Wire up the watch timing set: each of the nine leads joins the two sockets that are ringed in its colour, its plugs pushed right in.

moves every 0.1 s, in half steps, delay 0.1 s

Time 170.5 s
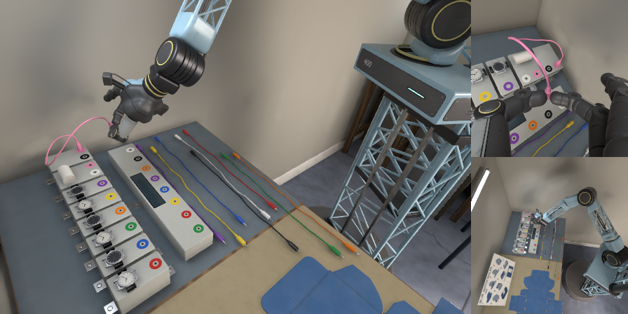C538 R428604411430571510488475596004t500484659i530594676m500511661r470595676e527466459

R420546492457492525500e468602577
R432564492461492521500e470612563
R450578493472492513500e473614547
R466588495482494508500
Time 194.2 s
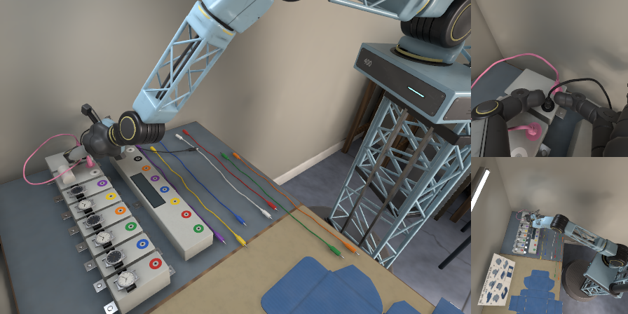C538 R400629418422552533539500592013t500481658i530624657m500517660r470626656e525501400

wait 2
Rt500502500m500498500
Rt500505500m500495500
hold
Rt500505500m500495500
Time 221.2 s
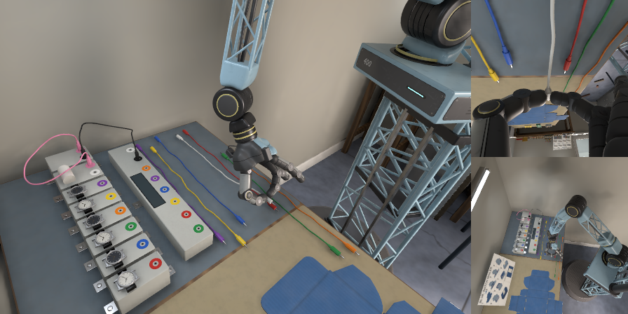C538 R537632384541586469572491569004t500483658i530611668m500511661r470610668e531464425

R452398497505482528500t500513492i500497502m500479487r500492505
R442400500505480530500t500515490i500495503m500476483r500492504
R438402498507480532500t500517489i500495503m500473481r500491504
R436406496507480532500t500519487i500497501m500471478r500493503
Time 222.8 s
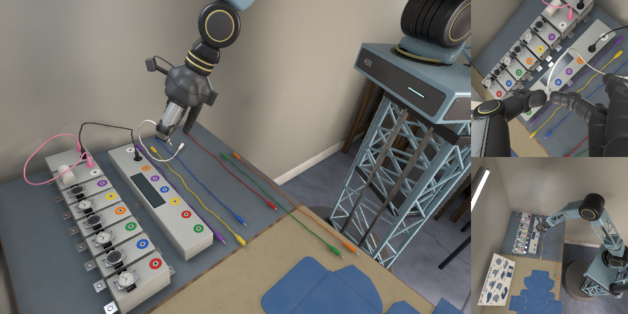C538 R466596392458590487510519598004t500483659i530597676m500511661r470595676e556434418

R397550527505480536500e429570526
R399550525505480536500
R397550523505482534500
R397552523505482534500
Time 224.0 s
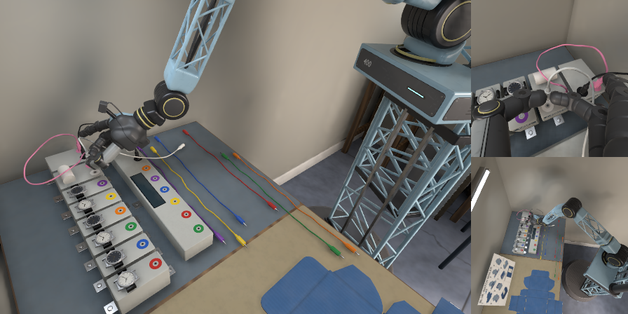C538 R414625400422558474471504596004t500483659i530597676m500511661r470595676e521482431

R500502500t500519488i500497501m500472480r500497502
Rt500516490i500494502m500476484r500493503
Rt500512493i500494502m500481488
Ri500496501m500482489r500498500
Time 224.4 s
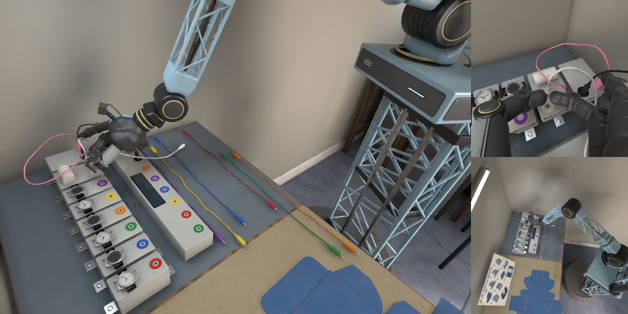C538 R413626400422557474471504596004t500484659i530593677m500511661r470591678e520484431

Ri500500499r500503499
hold
Ri500503499r500504499
hold
R502502500
R508508500502500508500
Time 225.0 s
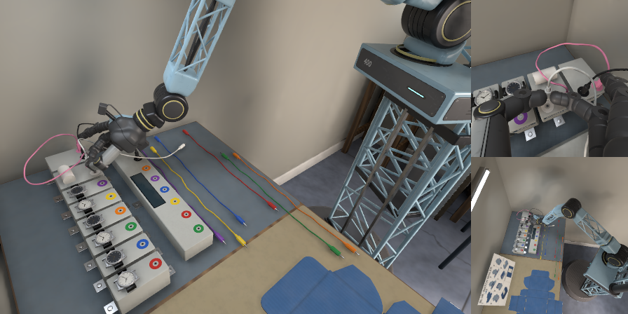C538 R413626400422557474471504596004t500484659i530593676m500511661r470594677e520484431

R516516500504500514500
R516518500502500512500t500513492i500501500m500480487r500501499
R506512500t500512493m500482489
R500508502500500502500
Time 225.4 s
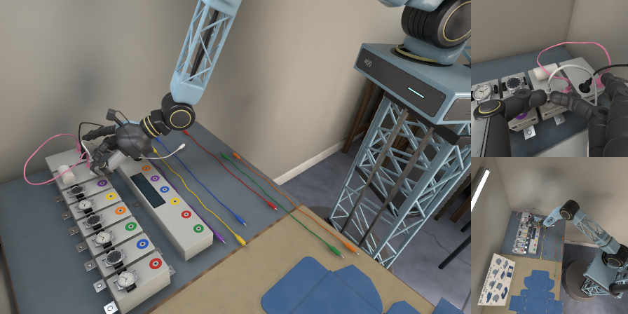C538 R416629400418552475471501596004t500484659i530594676m500511661r470594677e520487428

R500506500
R502508498
R500506500
hold
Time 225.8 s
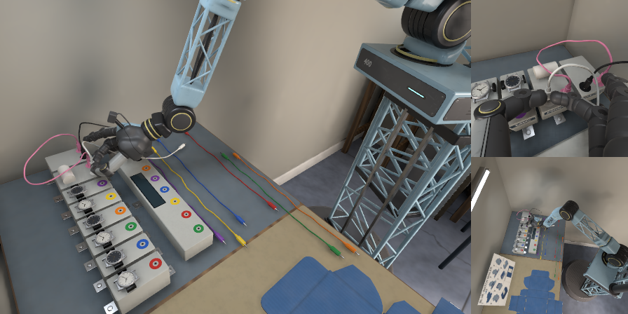C538 R416630401418552475471500596004t500484659i530595676m500511661r470595676e520489427

hold
hold
R500506500
R500508500
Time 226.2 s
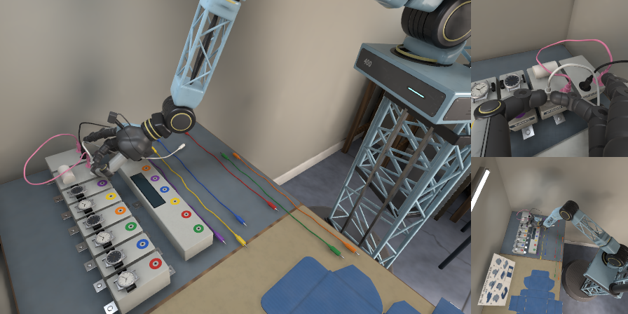C538 R416630401418552475471500596003t500484659i530595676m500511661r470595676e519489427

R500510500t500513492m500480487
R502510500t500515490m500477484
R502510500t500517489m500474482
Rt500519487m500471479
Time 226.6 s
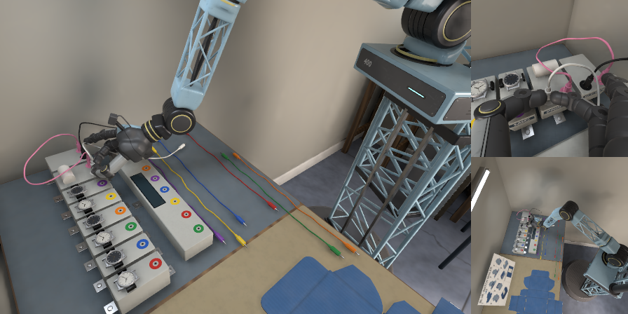C538 R416631401418552475471500596003t500484659i530595676m500511661r470595676e519490427

Rt500521486m500468476
Rt500523484m500466473
Rt500522484
R500504500t500517488i500508496m500474481r500508496
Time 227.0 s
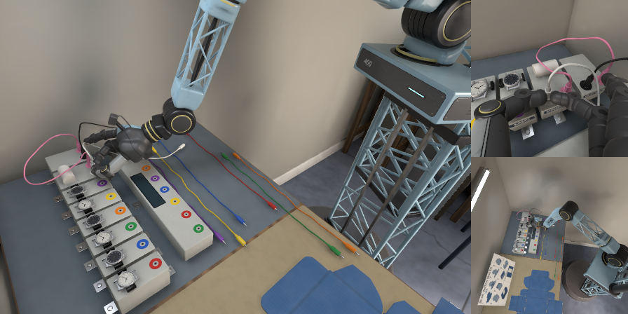C538 R416631401418552475471500596003t500484659i530595676m500511661r470595676e519490427

R500502500t500506495i500519489m500491493r500520489
Rt500498498i500522486m500504498r500524486
R500500500t500497499i500519487m500506499r500520487
R500494500t500496499i500513490m500507499r500513490
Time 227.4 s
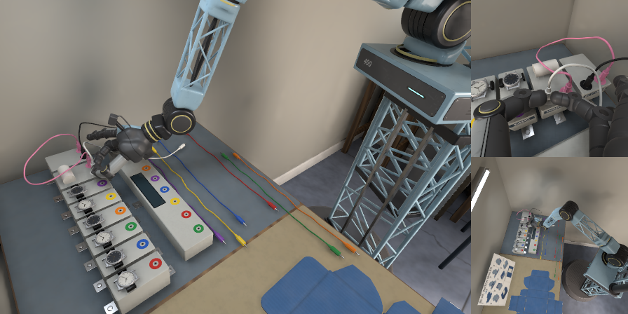C538 R416632401418552475471500596005t500484658i530613666m500512660r470615665e519490427

R500486500t500497500i500508494m500504500
R498480500t500499500i500505496m500501500
R496478500
R490484498
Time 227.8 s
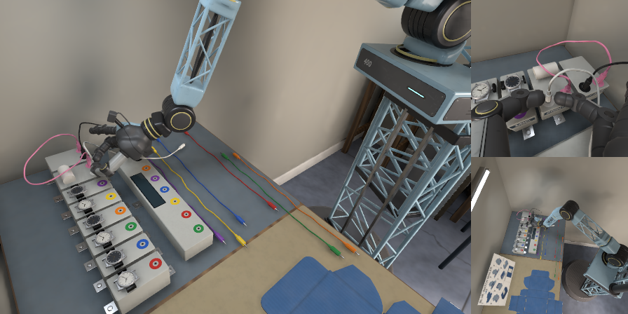C538 R415629401418552475471500596013t500481658i530624658m500517660r470624658e520488428

R486494496
R490500496
R496500498
hold
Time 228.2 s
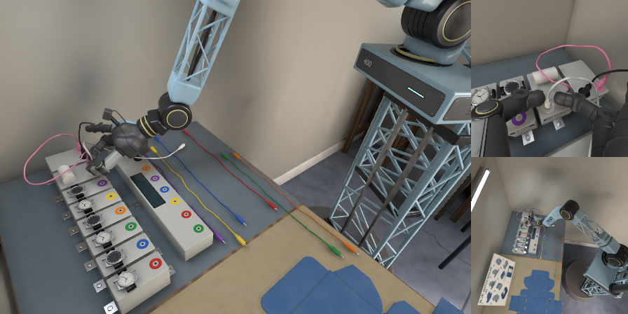C538 R413628400418552475471501596012t500481658i530624657m500517660r470624657e520488428

hold
Rt500502500m500499500
Rt500505500m500495500
Rt500505500
Rt500505500m500495500
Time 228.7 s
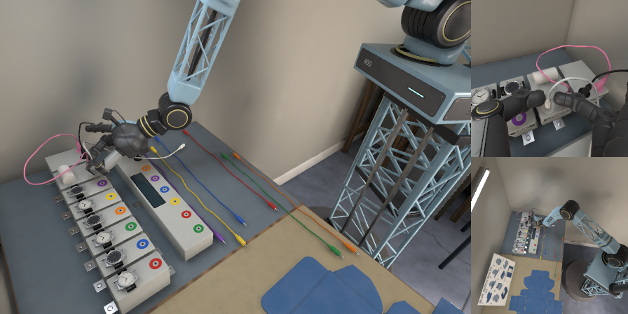C538 R413627400418552475471501596010t500482658i530624657m500516660r470624657e520488428

Rt500504500m500495500
R500502500t500499500m500499500
R500508500t500507495i500497503m500487492r500498501
R500514500t500515490i500493506m500475483r500495504
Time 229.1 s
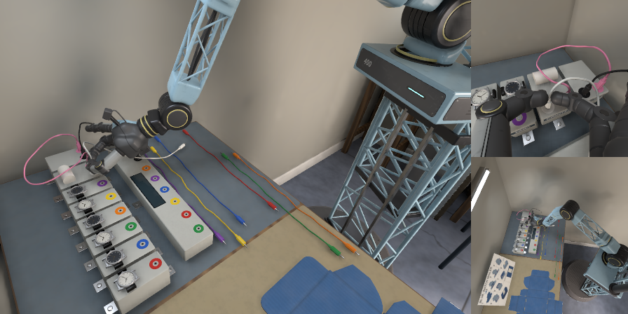C538 R413627400418552475471500596003t500486658i530624657m500512661r470624657e520488428

R500518500t500521486m500469476r500492506
R500522500t500519487i500492506m500470478r500492506
R502526500t500519488i500492506r500492506
R502528502i500492506r500492505
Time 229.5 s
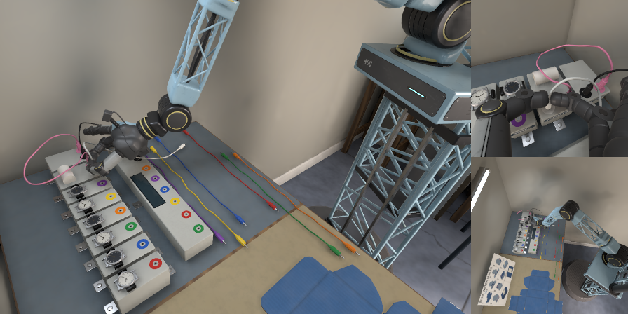C538 R413629400418551475471501596000t500488656i530617663m500510658r470617663e519489428

R502528502500500500500i500492505r500492505
R504532502i500492505r500492505
R504536502t500518489i500492505r500492505
R504540502i500492505m500470480r500492505
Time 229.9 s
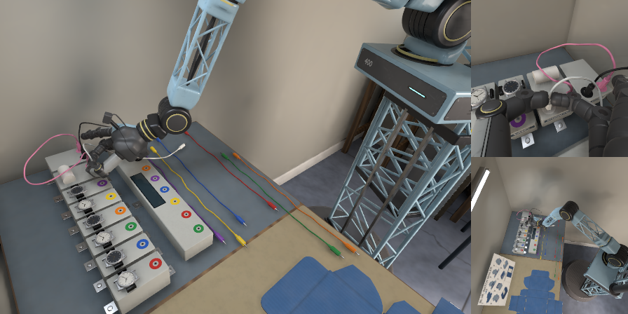C538 R413630399418551475471501596000t500488655i530607670m500510658r470608669e519491428

R504544502i500493504r500492504
Ri500496502r500492504
R504546504
Ri500498501r500496502
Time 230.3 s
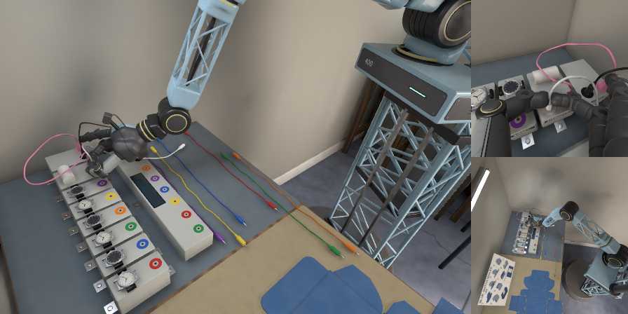C538 R412630399418551475471501596000t500488655i530599675m500510657r470598674e519492428

hold
hold
hold
R502532502500500500500t500515492i500502499m500474484r500503499
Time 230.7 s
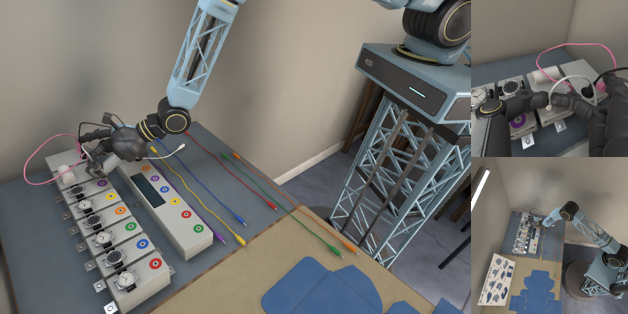C538 R412630399418551475471501596000t500488655i530598676m500510657r470595676e519492428

R500520500t500505497i500513493m500487493r500514493
R500512498t500493502i500517490m500504501r500524486
R502504498t500489503i500522484m500511503r500522486
R516484502t500489503m500513503r500517487
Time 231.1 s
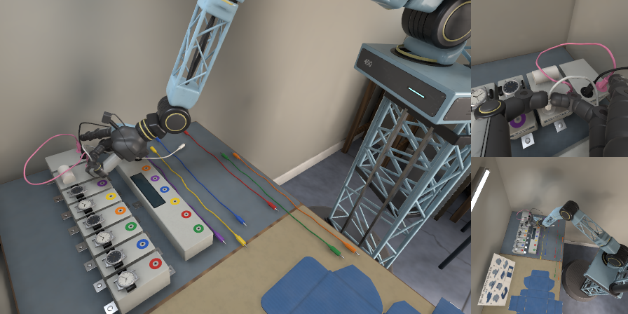C538 R412630399418551475471501596001t500486655i530608670m500510657r470607670e519491429

R534460511498500502500i500511491m500512503r500508493
R561442526t500497501i500506495m500505501r500505495e522428511
R583442536500500500500m500500501r500505496
R593450546502500496500m500498500
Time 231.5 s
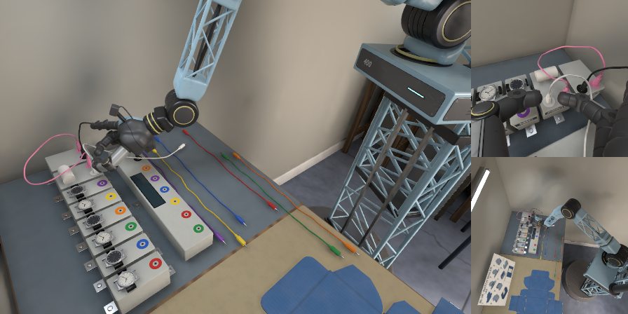C538 R419623402418551474471502596024t500476658i530624657m500523660r470621660e521482430

R595462556502500490500
R594476569504500484500r500501499e529430539
R592488574506498482500e527438539
R590498576507498478500e525446543
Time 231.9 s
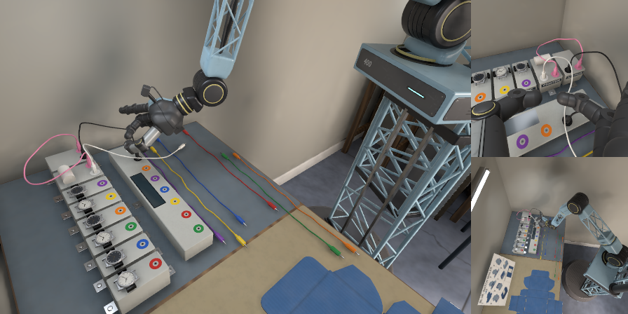C538 R439615413421556476472501596022t500476658i530624658m500522660r470625657e528466436

R588506580507500476500
R588508582507500476500
R588508582507500476500
R588508582507500476500
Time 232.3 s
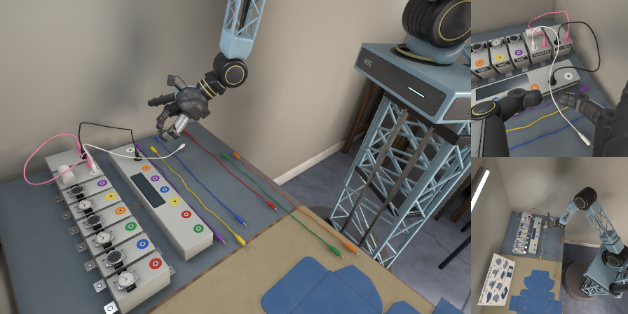C538 R458615429430568478471501596022t500476658i530624658m500522660r470625657e533455445

R586510582507500478500e523470549
R580508576507500480500
R572508566506500482500
R553504549504500488500
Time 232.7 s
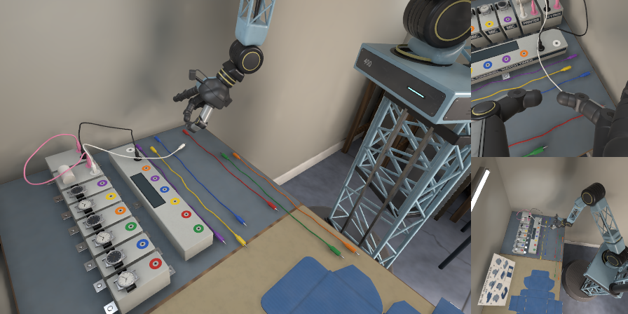C538 R476617445441578482471501596022t500476658i530624658m500522660r470625657e537449455

R533504533502500492500
R516504514
hold
hold
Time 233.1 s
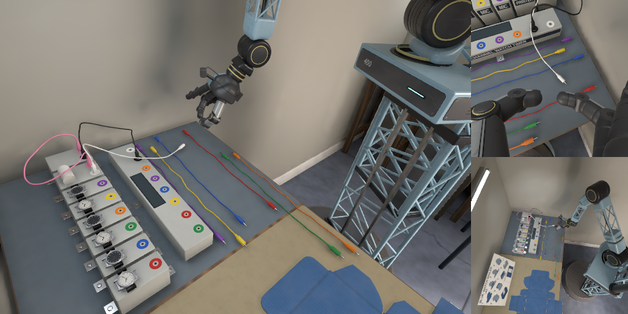C538 R484618453446582483472501596022t500476658i530624658m500522660r470625657e539447461

R500500500
R498502500t500499500m500501500
R490514504502498498500
R480528503506494494500
R476536503518484482500
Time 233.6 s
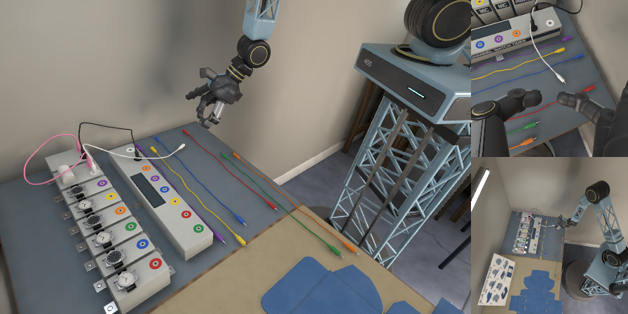C538 R483619453446583483471501596023t500476658i530624658m500522660r470625657e539448461

R476532503533476475500
R478526503539472469500
R478524499541472469500
R478524503541472467500
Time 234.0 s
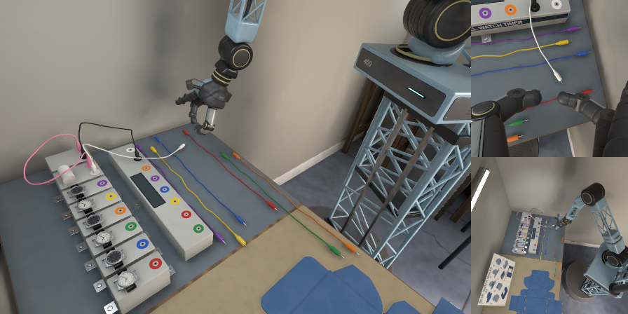C538 R479626454462592492456489589024t500475658i530624658m500523660r470625657e536451453

R480524499541470467500
R480522499541470469500
R482522500541472469500e473548449
R480524499541472469500e471558453
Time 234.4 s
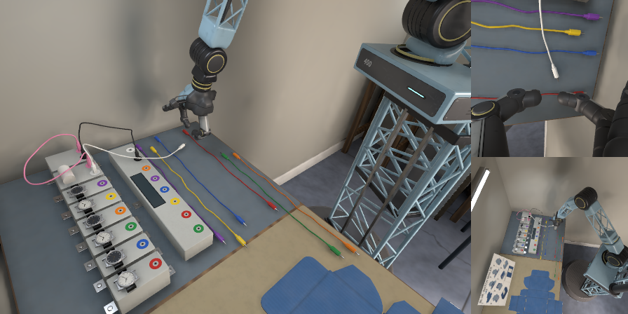C538 R475631455483598513435479573024t500475658i530624658m500523661r470625657e532457442

R480526499541472469500e469568445
R482528500539470467500e472576437
R482528498539470469500e474580435
R482530500537474471500e476584439
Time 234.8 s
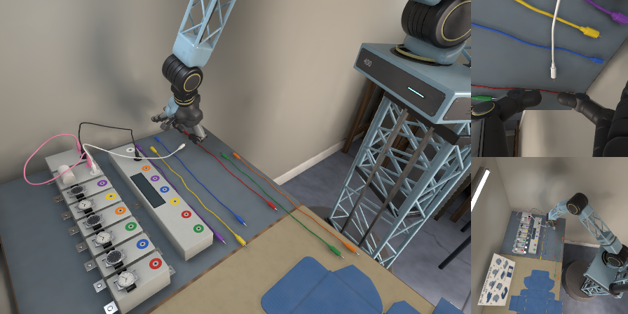C538 R471636455499592538416479551024t500475658i530624658m500523661r470625657e526470433

R482528500533478477500e477584447
R482530504522486485500
R484530504
R490518506502498500500
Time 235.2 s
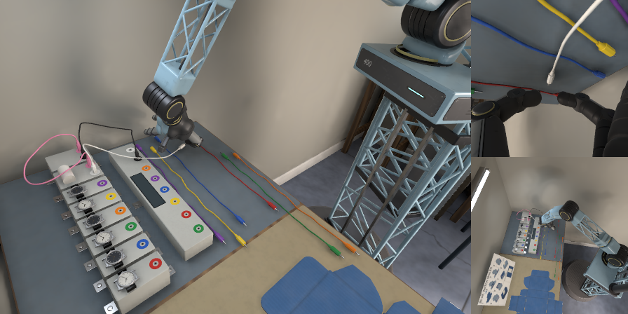C538 R468642456507582557407485533024t500475658i530624658m500523661r470625657e521486423

hold
hold
hold
R500502500
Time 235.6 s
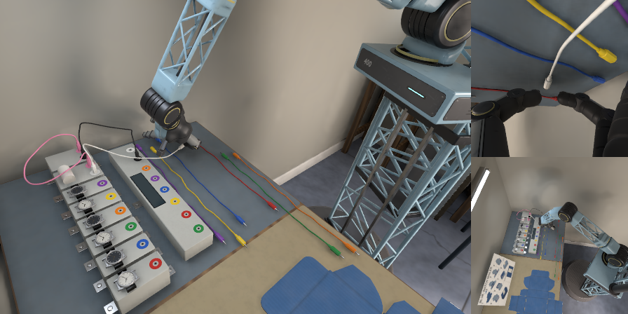C538 R466645456507581558406485532024t500475658i530624658m500523661r470625657e520489423

R500506500500498500500
R500508502500496500500
R502510502500496502500
R502512502
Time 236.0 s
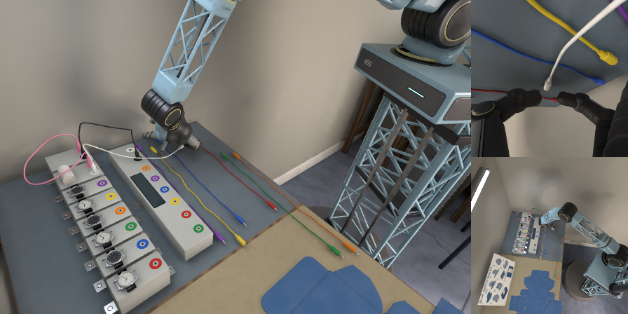C538 R466646456506581558406485531024t500475658i530624658m500523661r470625657e520490423

R502512500
R500512502
R500512502
R500510500
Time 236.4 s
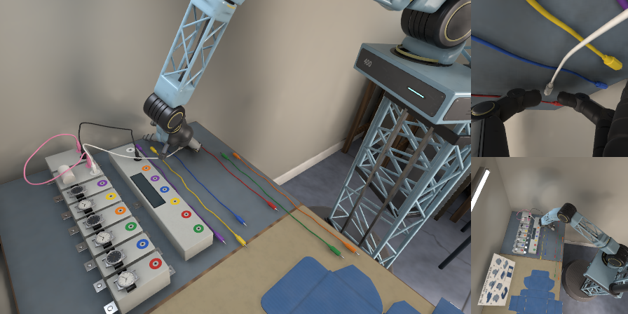C538 R467648457505581558406484530024t500475658i530624658m500523661r470625657e520491422

R498510498
R500510500
hold
R500500500
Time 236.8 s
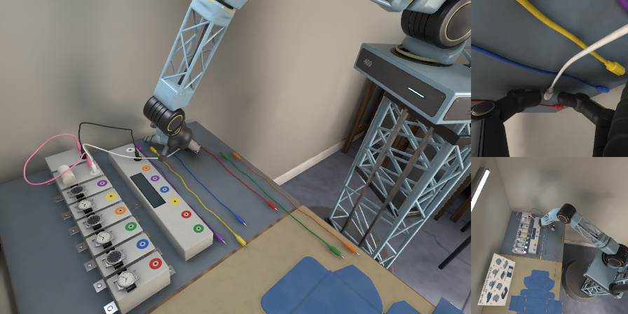C538 R466650457505581558406484530024t500476657i530624658m500523661r470625657e520493421

hold
hold
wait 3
Rt500503501m500497500
R502502502t500505500m500494499
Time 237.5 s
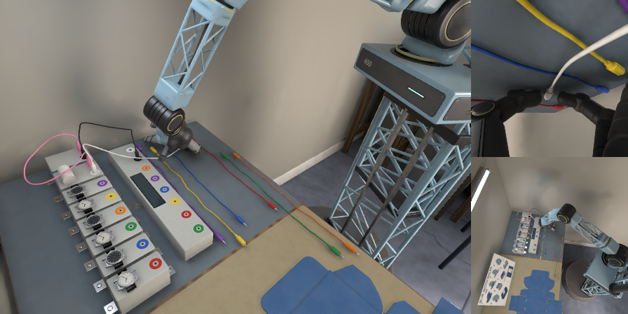C538 R466650457505581558406484530023t500476658i530624658m500523661r470625657e520493421

hold
Rt500504500m500495500
R500502500m500495500
R500504500t500503500m500495500
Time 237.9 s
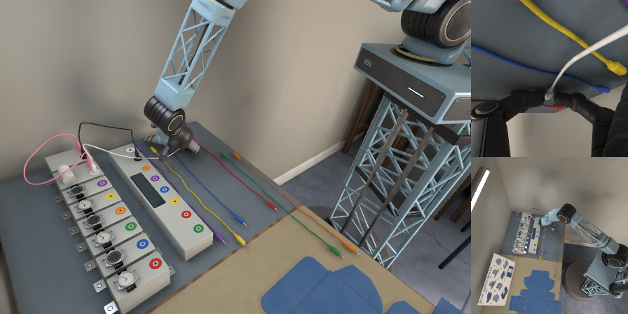C538 R467650457505581558406484530013t500481658i530624658m500516660r470625657e520493421

Rt500503500m500495500
Rt500503500m500495500
Rt500503501m500501500
Rt500499500m500499499
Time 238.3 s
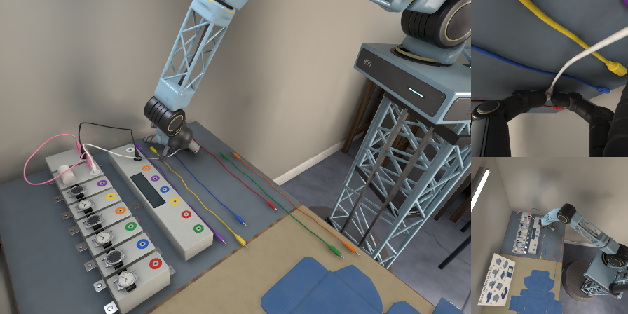C538 R467650457505581558406484530005t500483657i530624658m500512660r470625657e520493421

Rt500501499i500499500m500496498r500498502
Rt500502498i500496504m500492496r500493506
R502502500t500503498i500492507m500491496
R504500498t500504498i500492506r500492506
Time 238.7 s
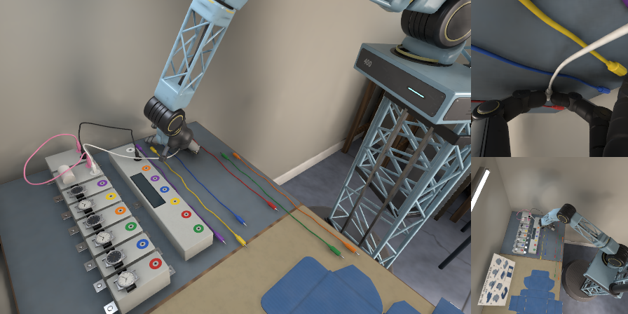C538 R467650457505581558406484530005t500483657i530620661m500512660r470621660e520493421

R506500498i500492506r500492506
R506500498i500493505r500492506
Rt500503499i500492505m500494497r500492505
Rr500492505
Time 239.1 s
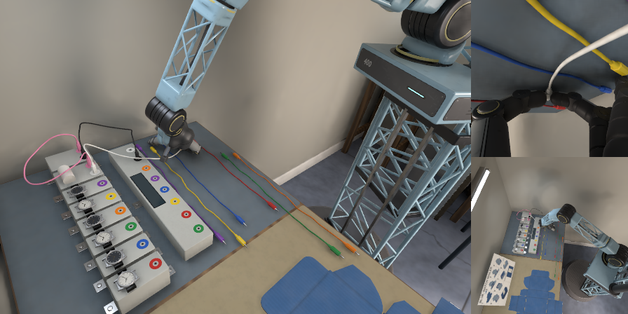C538 R468650456505581558406484530005t500483657i530612667m500511660r470612667e520493421

Rt500504498i500493504m500493496r500492505
R502502500i500492505m500492496r500492505
Rt500504498i500495503m500494497r500495503
R502500500498498494500t500501499i500499501m500498499r500501499
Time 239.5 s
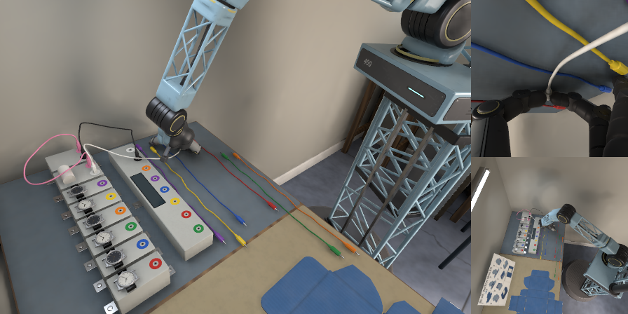C538 R468650456504581558406483530005t500483658i530609669m500511660r470602673e520493420

R502500500498498490500t500499500i500501499m500501500r500505497
R500498500498500490500
R500498500t500498500m500502500
R500502502m500502500
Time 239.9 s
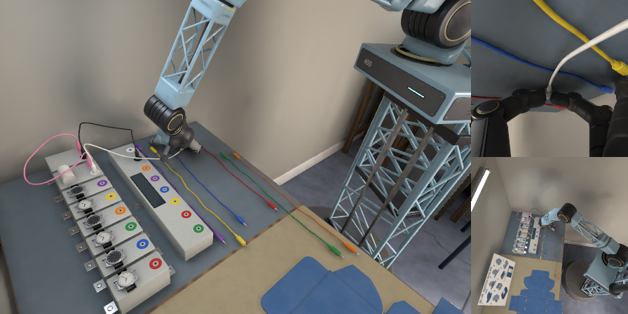C538 R468650456507581558405487530006t500483658i530611668m500512660r470606671e520493422

R500506502t500497500m500503500
R500510500t500498500i500498502
R500500500500500500500t500499500m500502500
R500498500500500498500i500496503
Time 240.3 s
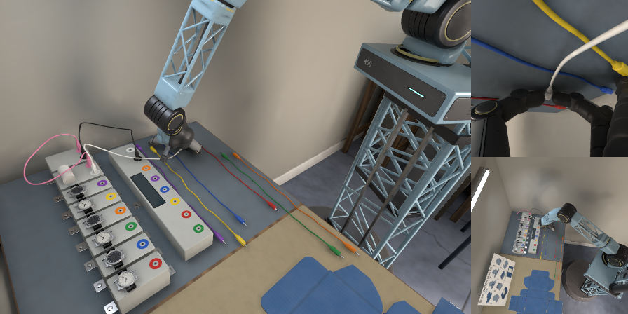C538 R468650456507581558406486530011t500480658i530613667m500514660r470606671e519493422

hold
Ri500498501
Ri500497502
Ri500496503
Rt500502500i500512491m500499500r500519486
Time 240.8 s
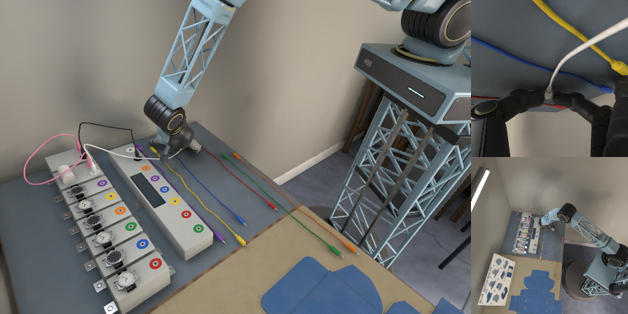C538 R468650456507581558406487530012t500480658i530611668m500515660r470606671e520492422

R500502502500498496500t500505500i500513490m500496500
R500504502t500505500i500512490m500495500
Rt500505500m500495500
Rt500504500m500495500
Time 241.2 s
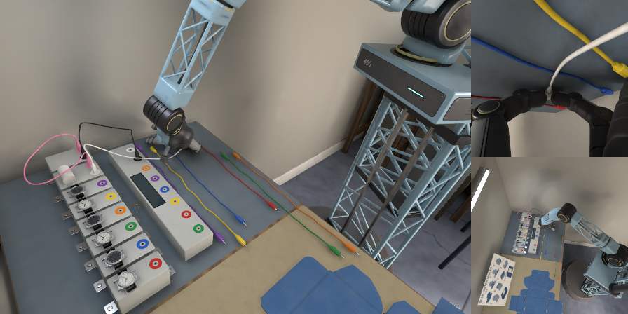C538 R468650457507581558405488529005t500484658i530622659m500512660r470624658e519493423

R500500500t500500499m500497498
Rt500502498i500499500m500494496r500497502
Rt500505496i500496504m500490493r500493506
R500496500t500511493i500495504m500482488r500493506
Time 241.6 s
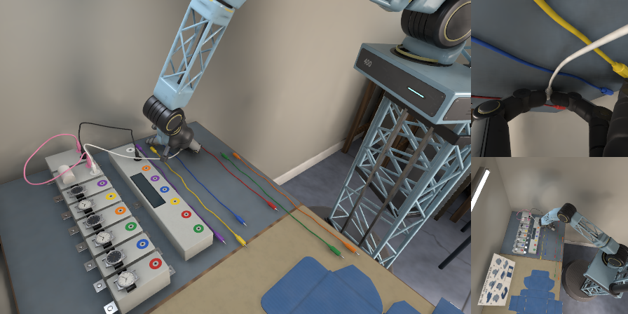C538 R468650457508581558405488529004t500483658i530620661m500511660r470622660e519493423

R500488500t500518488i500495504m500473480r500495504
R500474500498504500500t500520486i500493505m500470477r500495503
R500464500496508500500t500522485i500492506m500469476r500495504
R496458502492524502500r500496502
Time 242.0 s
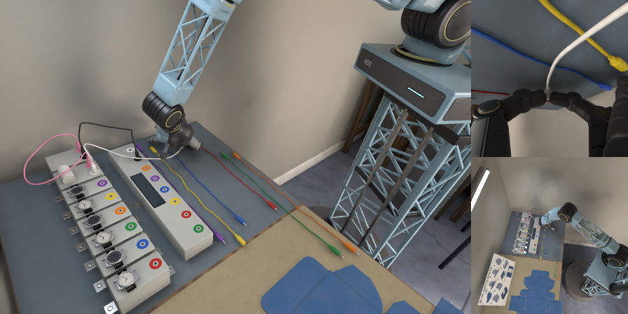C538 R468647457509582557406488531004t500483659i530613666m500510660r470611668e520491423

R496462504488540504500t500523484i500494504m500469477r500499500
R492464504480548507500i500498501r500499500
R494468504472546509500r500494504
R492468504468544513500i500498501r500492505
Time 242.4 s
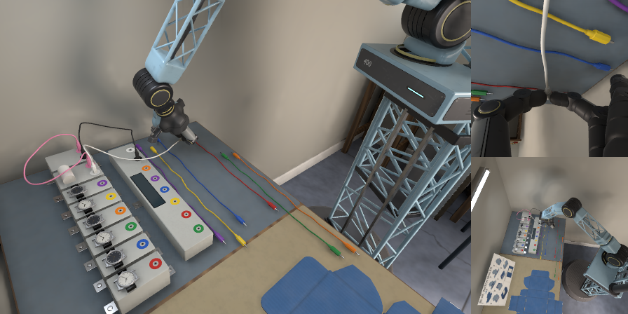C538 R467639456519588544418489556003t500484659i530607671m500510660r470608670e520485433

R492470504466542517500i500496502r500493504e513450602
R492474502465538521500t500522483i500495503r500498501e519448603
R492476502465536525500i500495502r500499500
R490476500465536529500i500496502r500498500
